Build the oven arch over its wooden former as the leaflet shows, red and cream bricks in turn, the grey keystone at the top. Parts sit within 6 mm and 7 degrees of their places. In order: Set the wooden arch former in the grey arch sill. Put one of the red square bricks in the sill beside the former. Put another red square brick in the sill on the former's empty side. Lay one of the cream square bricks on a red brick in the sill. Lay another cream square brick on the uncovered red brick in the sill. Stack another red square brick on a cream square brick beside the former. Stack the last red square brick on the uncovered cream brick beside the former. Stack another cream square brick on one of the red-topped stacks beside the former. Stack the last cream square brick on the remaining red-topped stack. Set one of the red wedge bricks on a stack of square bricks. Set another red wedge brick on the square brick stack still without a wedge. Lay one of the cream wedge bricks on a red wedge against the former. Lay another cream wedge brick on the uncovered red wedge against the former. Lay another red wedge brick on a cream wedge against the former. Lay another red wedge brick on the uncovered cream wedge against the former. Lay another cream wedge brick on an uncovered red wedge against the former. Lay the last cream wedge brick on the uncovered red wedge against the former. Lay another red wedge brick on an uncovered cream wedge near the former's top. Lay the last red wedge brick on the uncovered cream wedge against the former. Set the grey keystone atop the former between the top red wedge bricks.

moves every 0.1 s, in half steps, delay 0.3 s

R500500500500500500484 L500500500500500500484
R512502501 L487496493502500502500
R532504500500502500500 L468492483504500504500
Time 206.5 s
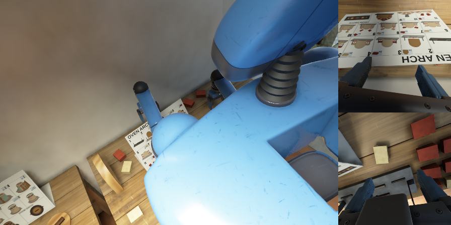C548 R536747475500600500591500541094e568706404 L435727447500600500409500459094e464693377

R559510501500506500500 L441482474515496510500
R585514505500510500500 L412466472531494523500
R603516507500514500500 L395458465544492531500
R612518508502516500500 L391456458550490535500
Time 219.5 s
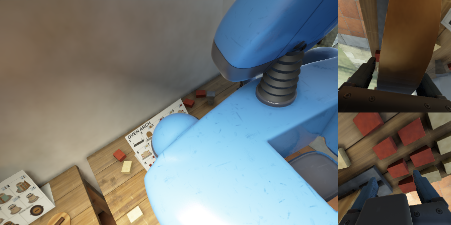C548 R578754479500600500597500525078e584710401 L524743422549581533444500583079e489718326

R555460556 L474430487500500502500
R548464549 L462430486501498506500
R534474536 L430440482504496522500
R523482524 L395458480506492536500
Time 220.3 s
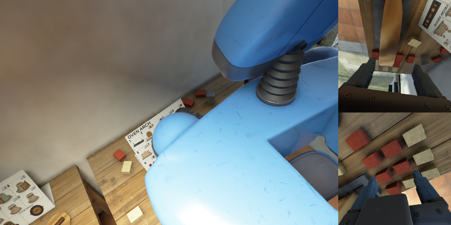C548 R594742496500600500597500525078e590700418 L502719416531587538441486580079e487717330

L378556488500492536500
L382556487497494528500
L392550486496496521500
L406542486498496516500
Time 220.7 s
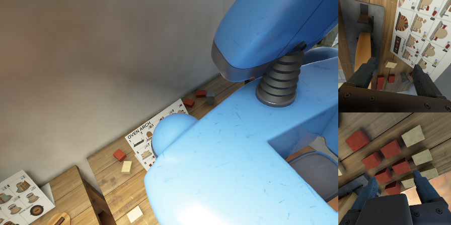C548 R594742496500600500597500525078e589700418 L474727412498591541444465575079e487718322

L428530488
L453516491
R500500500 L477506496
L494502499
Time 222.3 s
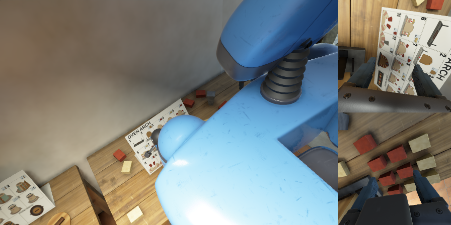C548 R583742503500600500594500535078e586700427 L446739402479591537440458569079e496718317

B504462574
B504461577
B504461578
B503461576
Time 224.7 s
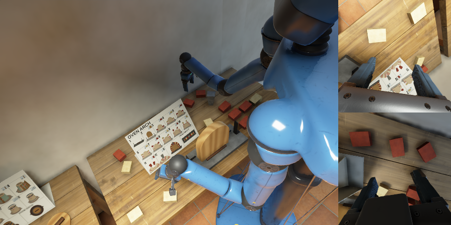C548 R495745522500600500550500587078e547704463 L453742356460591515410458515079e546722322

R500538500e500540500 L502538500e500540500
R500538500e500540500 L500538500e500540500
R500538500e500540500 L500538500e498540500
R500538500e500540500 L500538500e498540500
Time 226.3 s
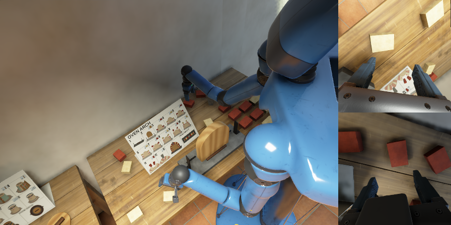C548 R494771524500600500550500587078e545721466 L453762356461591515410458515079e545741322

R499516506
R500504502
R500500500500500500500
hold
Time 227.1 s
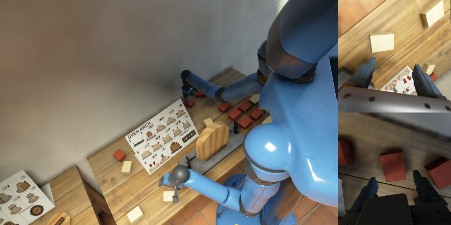C548 R492781529500600500549500587078e544719468 L453762356460591515410458515079e545741322

R498544500
R500538500
R500526500500500500464
R500516500
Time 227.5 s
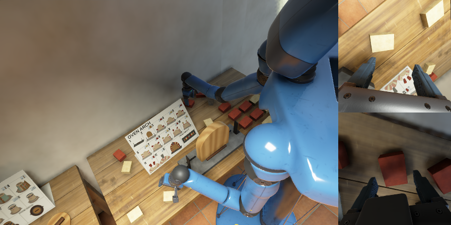C548 R492789529500600500550500587078e543718469 L453762356460591515410458515079e545741322

R500506500
hold
R500500500
hold
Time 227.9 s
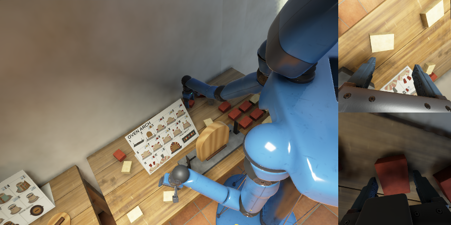C548 R492794529500600500550500586078e543717470 L453762356460591515410458515079e545741322

hold
hold
hold
R500476500
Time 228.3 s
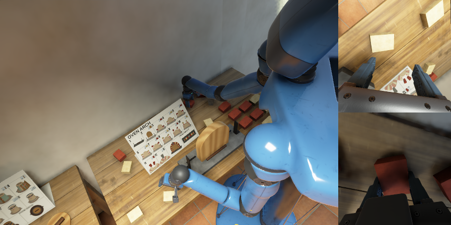C548 R492794529500600500550500586055e543717470 L453762356460591515410458515079e545741322

R500448500
R500418500
R500398498
R500392500
R500398500
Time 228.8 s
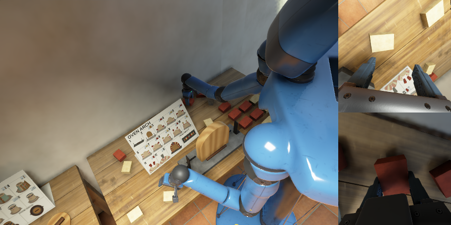C548 R492784529500600500550500587055e544719468 L453762356461591515410459515079e545741322

R500422500
R500448502
R500474502
R500490500
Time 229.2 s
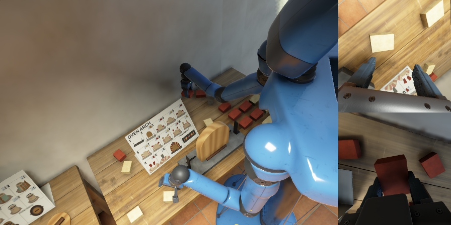C548 R492763529500600500550500587055e543718469 L453762356460591515410458515079e545741322

hold
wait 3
R500496498
hold
hold
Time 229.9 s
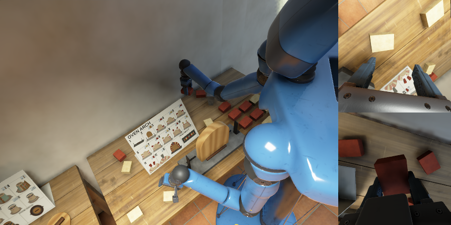C548 R492760529500600500550500587055e543718469 L453762356461591515410458515079e545741322

R500498500
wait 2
B497503496
B492509488
B487515478
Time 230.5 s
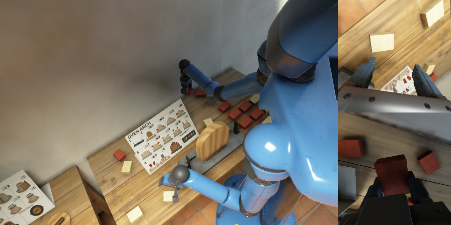C548 R492760529500600500550500587055e543718469 L453762356461591515410458515079e545741322

B482521470
B478527463
B474532456
B471536450
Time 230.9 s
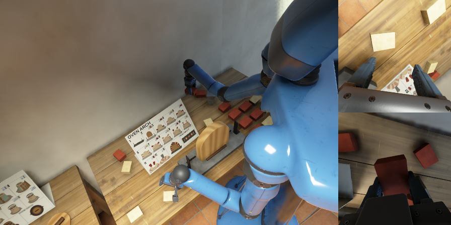C548 R505761527501600499555500583055e552717464 L456762357462591517411459520079e545741317

B468539445
B467541442
B466543440
B466543439
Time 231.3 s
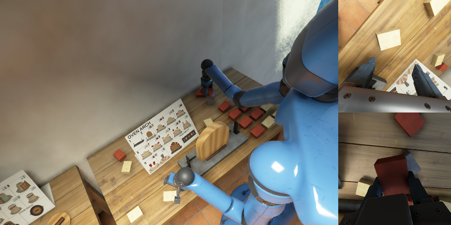C548 R536760517500600500567500574055e573718449 L462762357465591523415459533079e544741304

B466542440
B467541443
B469539446
B472535451
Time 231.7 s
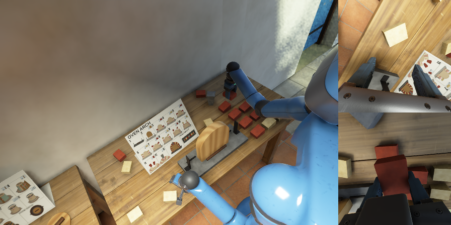C548 R572760500500600500580500560055e595718426 L469762356469591529423458548079e541741289

B475530457
B479525464
B483519471
B488514480
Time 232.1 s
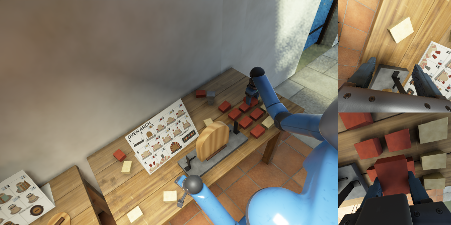C548 R598760481500600500588500548055e610718404 L475762353474591534431458559079e535741277

B493508489
hold
hold
hold
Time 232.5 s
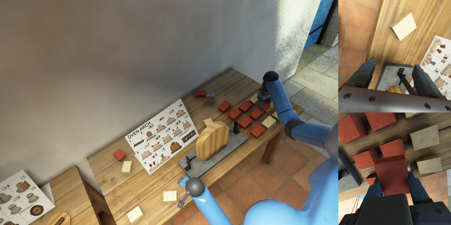C548 R608760471500600500591500542055e615718394 L477762352476591535435458564079e532741272

hold
hold
hold
R478492486502502502500
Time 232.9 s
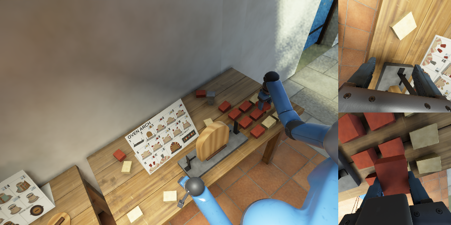C548 R608761472500600499591500542055e616718394 L477762353476591535435459564079e533741272

R453486477504504504500
R426474468509510509500
R405456460514518517500
R395444458514524521500
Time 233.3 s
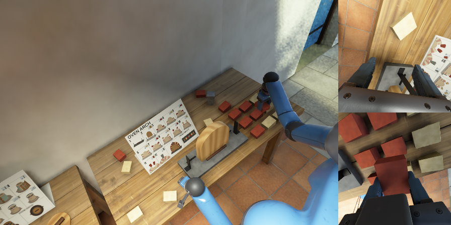C548 R603759469499600501591501540055e614720392 L477762353476591535435458564079e533741272

R393438458515526523500
R393436460513528523500
R393436460511528523500
R393436460509528523500
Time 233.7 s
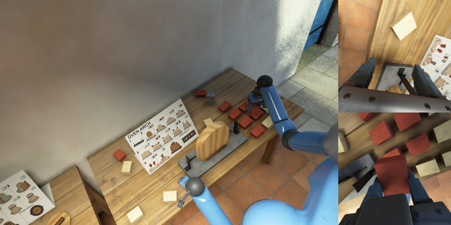C548 R581748460486598514596510525055e608725383 L477762353476591535435458564079e533741272

R395438458506530521500
R392440456504530522500
R392442454502528520500
R392444452500528518500
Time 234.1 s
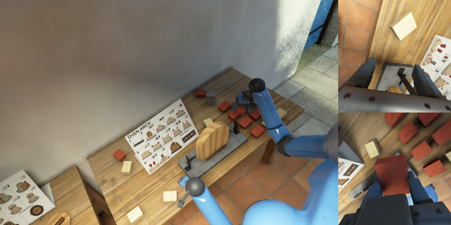C548 R558734451475594525597525505055e600726378 L477762353476591535435458564079e533741272

R394448450498528518500
R393456446494528517500
R393462444491530513500
R393470440489532511500
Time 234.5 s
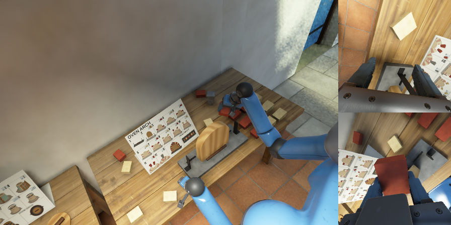C548 R534723440468590531591538484055e589724375 L477762353476591535435458564079e533741272

R392480436487532510500
R396494431482532504500
R401510427478532500500
R413536423475534495500
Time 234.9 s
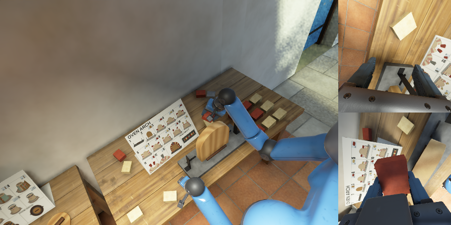C548 R510717427468590531581542459055e574718371 L477762353476591535435458564079e533741272

R427558422473534489500
R446578428470530485500
R467592437470526481500
R488594451474522481500
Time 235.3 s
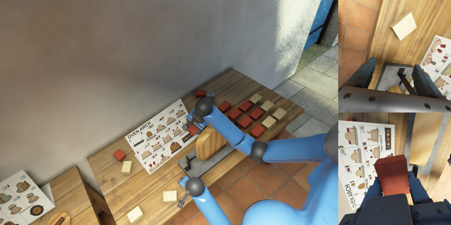C548 R491724410480596520569529433055e562711366 L477762353476591535435458564079e533741272

R502586464480516484500
R510564479487510489500
R511542489491506493500
R506520495
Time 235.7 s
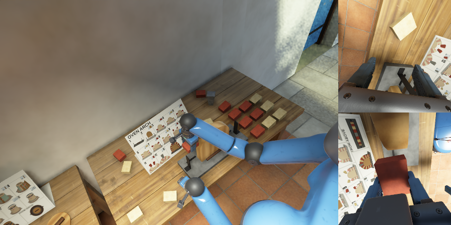C548 R487744398496600504558505419055e558708363 L477762353476591535435458564079e533741272

hold
hold
hold
hold
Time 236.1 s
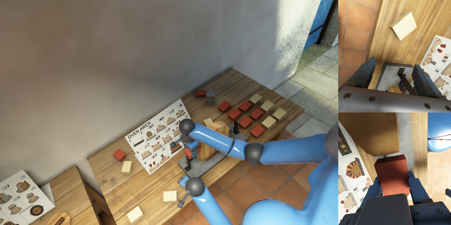C548 R488751397499600500556500417055e559709363 L477762353476591535435458564079e533741272

R502498500
R504498502
hold
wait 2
R504504500500500498500
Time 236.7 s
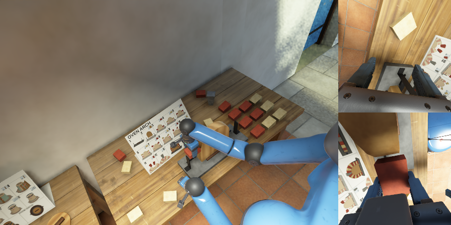C548 R488751397499600500556500417055e559709363 L477762353476591535435458564079e533741272

R506512499
R506514501502500498500
R502514502
R500518498
R502522498
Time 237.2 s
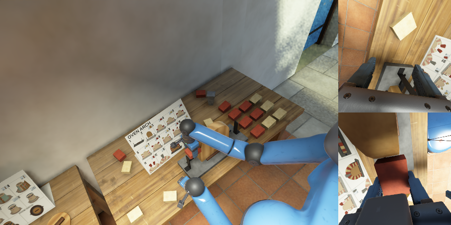C548 R489753397500600500556500417055e559710363 L477762353476591535435458564079e533741272

R502532500
R500542500
R500554500
R500560500
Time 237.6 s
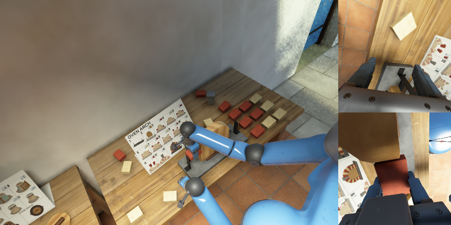C548 R489757397501600500556500417055e560710363 L477762353476591535435458564079e533741272

R500564500
R500562500
R500558500
R500552500
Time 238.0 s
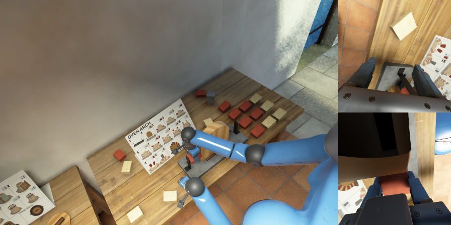C548 R489770397501600500556500417055e560711363 L477762353476591535435458564079e533741272

R500540498
R500526498
R498512500
R498504502500500500523
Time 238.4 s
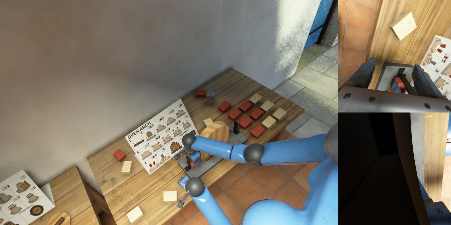C548 R489783397501600500556500417055e559709363 L477762353476591535435458564079e533741272

R498502502
hold
hold
hold
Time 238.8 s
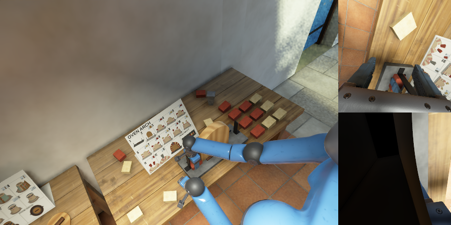C548 R489786398501600500556500417055e558707364 L477762353476591535435458564079e533741272

hold
hold
hold
R500476500
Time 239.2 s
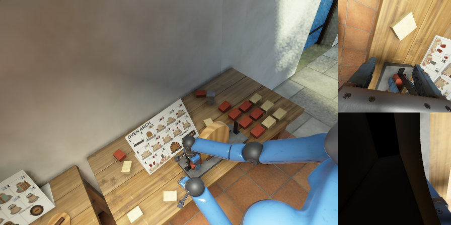C548 R488787398501600500556500417078e558707364 L477762353476591535435458564079e533741272

R500450500
R500434500
R500426500
R502414500502498502500
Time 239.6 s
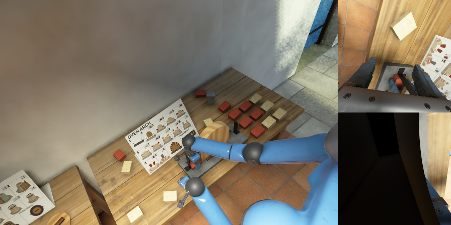C548 R488781398501600500556500417078e559709363 L477762353476591535435458564079e533741272

R506402501506498503500
R517394506513496509500
R527390511520492514500
R547396521526490517500
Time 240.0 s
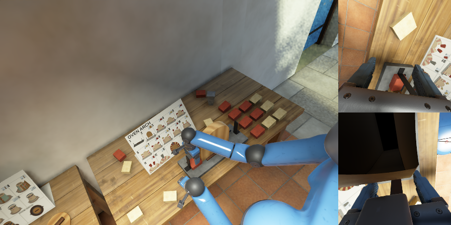C548 R489762398499600503557503418078e561712362 L477762353476591535435458564079e533741272

R566404533532488519500
R583418543534484516500
R594434552532482515500
R603450559529482511500
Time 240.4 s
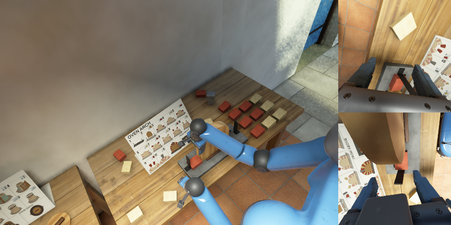C548 R498740403485596521561526425078e570721359 L477762353477591535435458564079e533741272

R608462564527482507500
R610474566523482504500
R612484566518482498500
R610496568515480492500
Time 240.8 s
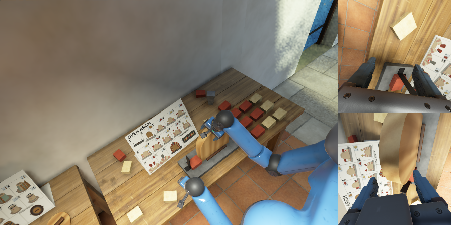C548 R520727415471588539566547442078e586730358 L477762353477591535435458564079e533741272

R610508568511480491500
R608520566507480487500
R606532567502478482500
R602548565493474477500
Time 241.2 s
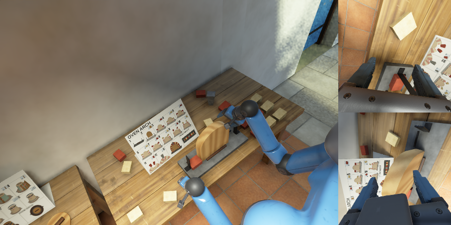C548 R544726430467584543576551459078e599734361 L477762353476591535435458564079e533741272

R595562562487472471500
R583580555480470468500
R570596549474468465500
R552602536468470463500
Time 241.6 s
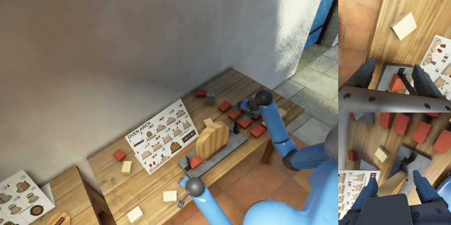C548 R567737444474590534590536474078e607733367 L477762353476591535435458564079e533741272

R537598526464474466500
R531572521473482475500
R528538517486490485500
R517514512495496492500
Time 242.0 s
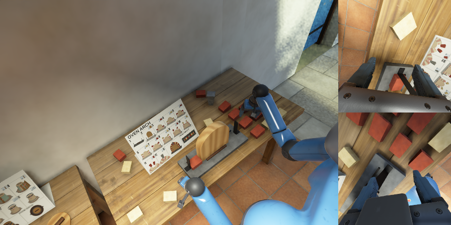C548 R579758453494600507599507491078e606728378 L477762353476591535435458564079e533741272

R506502503
hold
hold
hold
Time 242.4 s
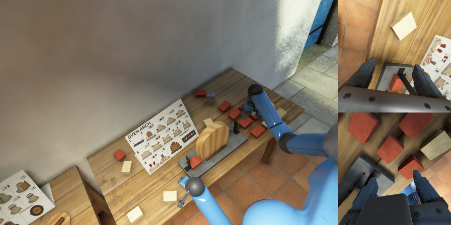C548 R583764456500600500600500495078e606725382 L477762353476591535435458564079e533741272

hold
B501499501
B503494506
B507486514
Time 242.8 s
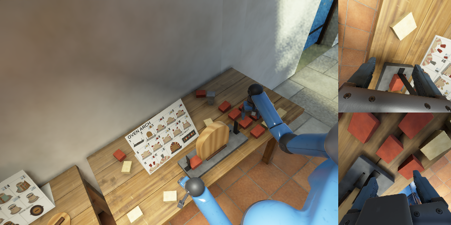C548 R583764456501600501600499495078e606725382 L477762353476591535435458564079e533741272

R502502504498500500500 B512477522
R503504506 B516469531
B520462539
B524456545
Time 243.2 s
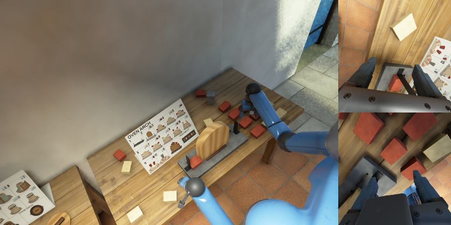C548 R579763460501600501600499499078e605725388 L477762353475590535433458561079e536741276

B528451550
B530447555
B532444559
B533442561
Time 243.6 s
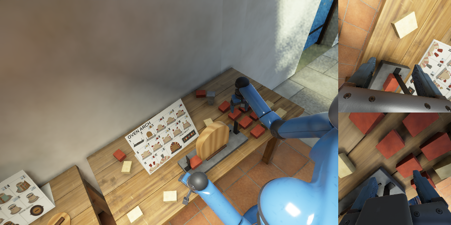C548 R565763478500600500599499512078e600725409 L479762358471591531425458552079e547741288

B534441561
B533441561
B531444558
B530447555
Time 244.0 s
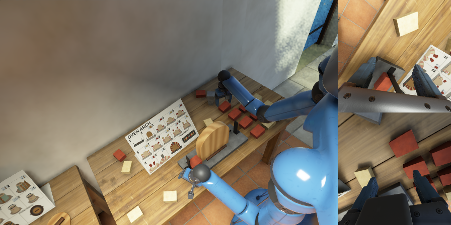C548 R542764497500600500595499530078e589725436 L479762363465591525417458537079e559741307

B527452550
B524457545
B520463538
B516470530
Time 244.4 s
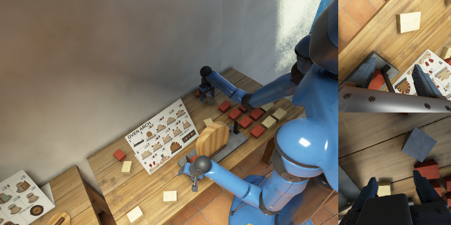C548 R518764511501600500589500546078e575725459 L479762369462591518412458522079e567741327

B511479522
B506487514
hold
hold
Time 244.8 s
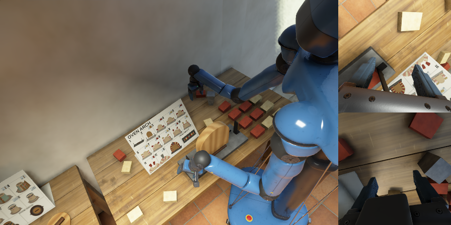C548 R503764517501600500584499554078e565725471 L478762372460591514410459514079e570741338

hold
hold
hold
R501504506
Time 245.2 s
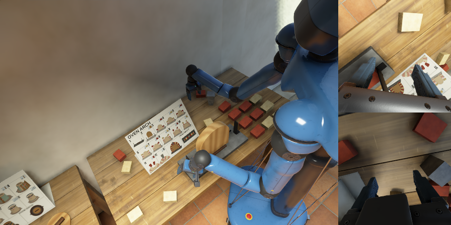C548 R502763517500600500583499555078e564725471 L478762371460591514410458513079e571741339

R511508523500494500500
R521512546502486500500
R536516572504466500500
R545518594506444499500
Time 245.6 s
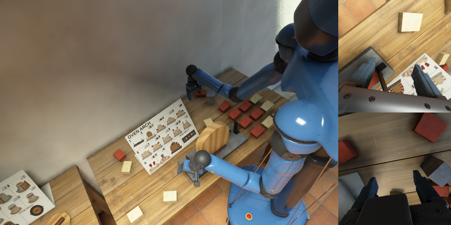C548 R503765519501600500582499557078e565725472 L478762371460591514410458513079e571741339

R545522594504430498500
R539528582502424498500
R534542571498428498500
R529550559496438498500
